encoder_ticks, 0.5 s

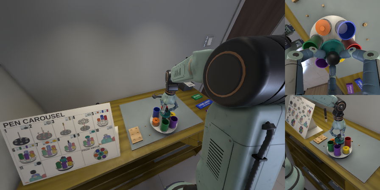R joints 19 9 110 3 55 36, 399 -138 164, 0 0 -100, 55 -84 0, 38, tips 0 -27 133, 23 13 133, -23 14 133. Torso joints 293. Base. Camera 51 177 649, 72 -30 -62, -38 -93 0
2268,2151,3297,2081,2673,2456,38,0,-27,133,23,13,133,-23,14,133,293,0,0,2048

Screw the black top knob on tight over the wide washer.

2268,2153,3294,2081,2675,1748,38,0,-27,133,23,13,132,-24,13,133,293,0,0,2048
